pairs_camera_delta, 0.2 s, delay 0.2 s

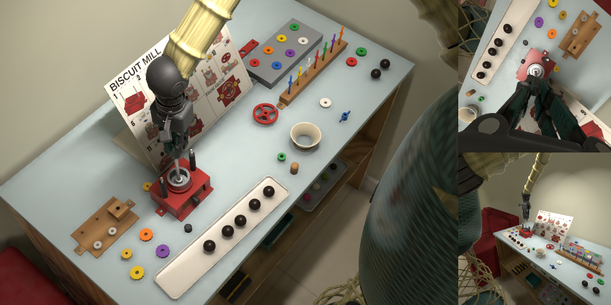R -125 -20 1273, -1 57 82, -91 -35 23, 13. Base. Camera 2062, 0 -56 -83

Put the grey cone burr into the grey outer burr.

position x=-7 y=+5 z=+1 rotation rx=+0.5 ry=+0.1 rz=-0.1 grip=-13 | base forward=+0 left=+0 turn_left=+0.0
